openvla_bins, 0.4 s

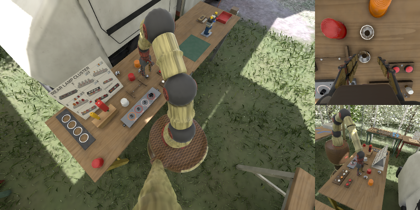R -97 -298 1025, 0 39 92, 64 -71 30, 68. Base. Camera 895, 0 -39 -92

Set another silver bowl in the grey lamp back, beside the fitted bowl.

121 144 144 128 128 128 130 128 128 128
